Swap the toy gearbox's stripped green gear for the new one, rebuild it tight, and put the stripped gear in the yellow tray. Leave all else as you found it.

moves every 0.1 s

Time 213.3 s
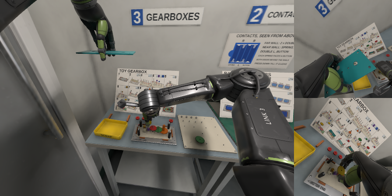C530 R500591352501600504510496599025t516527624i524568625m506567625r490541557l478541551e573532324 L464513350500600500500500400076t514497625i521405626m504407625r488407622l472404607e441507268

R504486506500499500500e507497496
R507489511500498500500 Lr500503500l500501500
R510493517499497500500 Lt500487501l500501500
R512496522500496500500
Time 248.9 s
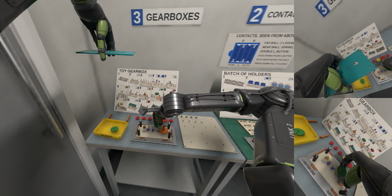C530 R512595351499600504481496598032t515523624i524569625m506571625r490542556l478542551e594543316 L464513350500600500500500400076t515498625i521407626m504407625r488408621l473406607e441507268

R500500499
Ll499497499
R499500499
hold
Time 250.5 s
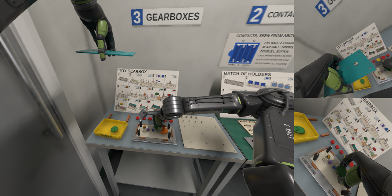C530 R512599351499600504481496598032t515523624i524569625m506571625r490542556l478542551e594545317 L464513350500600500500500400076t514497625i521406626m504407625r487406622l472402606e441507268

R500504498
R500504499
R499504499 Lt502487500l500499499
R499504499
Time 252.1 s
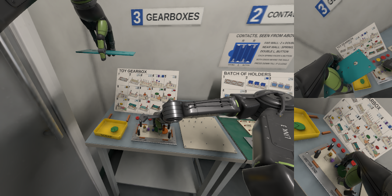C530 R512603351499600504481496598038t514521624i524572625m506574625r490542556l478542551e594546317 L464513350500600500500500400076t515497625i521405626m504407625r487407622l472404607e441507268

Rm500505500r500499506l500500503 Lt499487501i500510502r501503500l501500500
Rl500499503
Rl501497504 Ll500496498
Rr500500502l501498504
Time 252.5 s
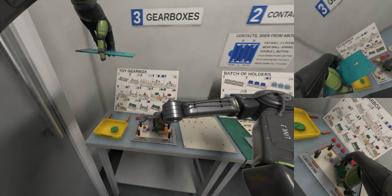C530 R512603351499600504481496598049t515515624i524579625m506579625r490541562l478539556e594546317 L464513350500600500500500400077t514497625i521405626m504407625r488407621l473402606e441507268

R499498498r500500502l501499503 Lr500502500l499498499
R499492498r500500502 Ll500497499
R499484499r500500502l500500502
R500478499r500500502e500491497
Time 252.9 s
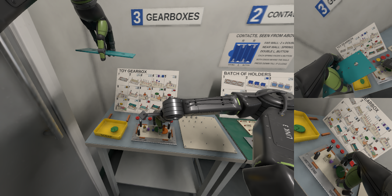C530 R512599351499600504481496598050t515514624i524579625m506579625r490541565l479539559e594546317 L464513350500600500500500400076t514497625i521405626m504407625r488407621l473400604e441507268

R500475499e501487496 Lt501487500l500501501
R502477504500501500500e500492497
R504481510500502500500
R508486517500503500500
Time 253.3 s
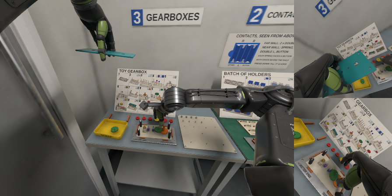C530 R513591353499600504482496598050t515514624i524579625m506579625r490541566l478539559e594542316 L464513350500600500500500400076t514497625i521405626m504407625r488407621l472400605e441507268

R512491524500504500500 Lt501487501l500499499
R515496530500505500500
R516500533500505500500 Ll500497499
R515504530500504500500 Li499510501l500506503
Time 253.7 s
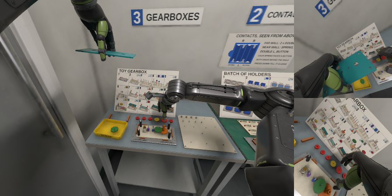C530 R519589366499600504489496599050t515514624i524579625m506579625r490541566l478539559e596543315 L464513350500600500500500400076t515497625i521405626m504407625r488407621l472399604e441507268

R513509525501504499500 Lt501487501l500502502
R509514517501504499500 Ll499497499
R505518510501504500500e498502502 Li500510501r499502501l500499499
R502519505 Ll500502501
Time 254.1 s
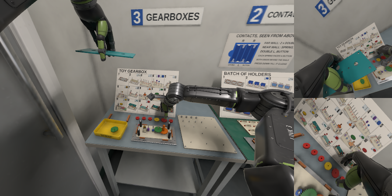C530 R524597375500600504495496600050t515514624i524579625m506579625r490541566l478539559e595545316 L464513350500600500500500400076t515497625i521405626m504407625r487407622l473402606e440507268

R500517501
R500515499500501500500 Lr500501500l499502501
R500514499
R500509499 Ll500499500
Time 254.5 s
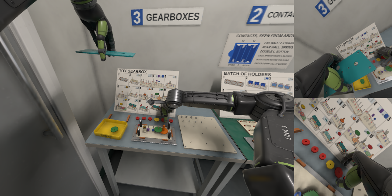C530 R524604376500600504496496600050t515514624i524579625m506579625r490541566l478539559e595547316 L464513350500600500500500400077t515498625i521405626m504407625r487407622l472404607e440507268

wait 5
R500498498
hold
hold
R499498499
R499500499
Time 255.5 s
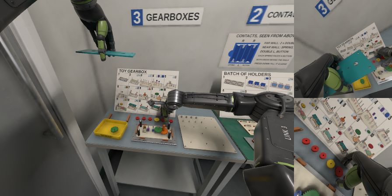C530 R524604376500600504496496600050t515514624i524579625m506579625r490541566l478539559e595548316 L464513350500600500500500400077t515498625i521405626m504407625r487407622l473404606e440507268

R499502498
R500504498
R500504498
R499505498 Lt500486500r501502500l499500500
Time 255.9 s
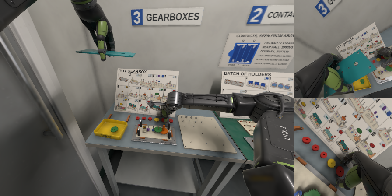C530 R524606375500600504496496600050t515514624i524579625m506579625r490541566l478539559e595548316 L464513350500600500500500400077t515498625i521405626m504407625r487407622l473404606e440507268

R499505499
R499503499
R500501499
R500501499
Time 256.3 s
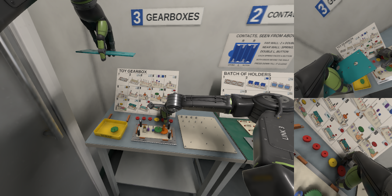C530 R524608375500600504496496600050t515514624i524579625m506579625r490541566l478539559e595549317 L464513350500600500500500400076t515497625i521405626m504407625r488407622l472404607e440507268

R500502499
hold
R500499499t500501500
hold
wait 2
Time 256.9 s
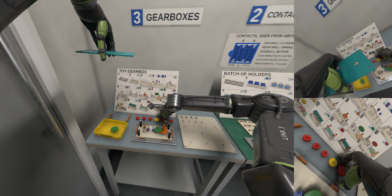C530 R524608375500600504496496600050t515514624i524579625m506579625r490541566l478539559e595549317 L464513350500600500500500400076t515497625i521405626m504407625r488407622l472404607e440507268

hold
hold
R499498498
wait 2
Lt499487501i500510501r500502500l501499500
R500498499
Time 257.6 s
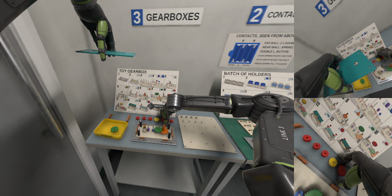C530 R524608375500600504496496600049t515515624i524579625m506579625r490541566l478539559e595549317 L464513350500600500500500400076t515497625i521406626m504407625r488407622l473404606e440507268

hold
Rt500506500i500494500m500494500 Lr500502500l500497499
Rt500512500i500488500m500488500
Rt500511500i500488500m500488500 Li499509501l499499500
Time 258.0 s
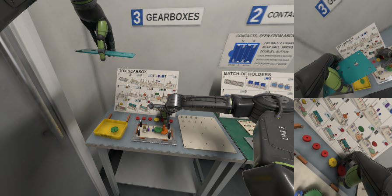C530 R524608375500600504496496600033t515523624i524570625m506571625r490541566l478539559e595549317 L464513350500600500500500400076t514498625i521406626m504407625r488407622l473402605e440507268

Rt500501500i499499500m500499500 Ll499501501
Rt501507498i499497499m500498499r500500499l500500499
Rt501516496i499494498m500494497r500500497l501500497
Rt502520494i499490497m500490496
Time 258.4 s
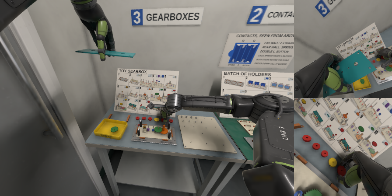C530 R524608375500600504496496600028t515526624i524569625m506569625r490541564l479539557e595549317 L464513350500600500500500400076t514498625i521405626m504407625r488407622l472403606e440507268

Rt501518495m500491497r500500497l501501497
R499498499t501518495i498489497m500490497r500500497l501501497 Lt502486500i500510501r500503500
R499496499
R499494499r499500497l500500498
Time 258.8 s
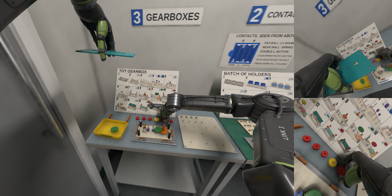C530 R524607375500600504496496600028t515526624i523568625m506569625r491541560l480540554e595549317 L464513350500600500500500400076t515497625i521406626m504407625r488408621l472403606e440507268

R500488499t502519495i499490498l500500498
R500482499r500501497
R499478498
R499477498r500501498l500501499
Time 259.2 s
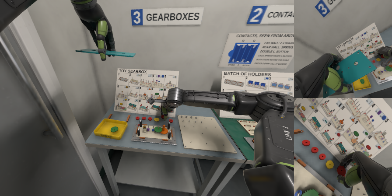C530 R524600375500600504496496600028t515526624i524568625m507569625r490541557l479540552e595547316 L464513350500600500500500400076t515497625i521406626m504407625r488408621l472404606e440507268

R496473495 Lt499487501
R493471490
R486473482r500501499l500501499
R480479475e492486503
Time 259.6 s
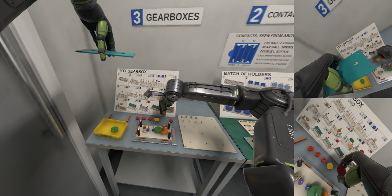C530 R521590371499600504496496600028t515526624i524568625m507569625r490542557l478541551e594544316 L464513350500600500500500400076t515498625i521406626m504407625r488408621l472404606e440507268

R476488469
R475495467
R477500470
R481502475500500500500
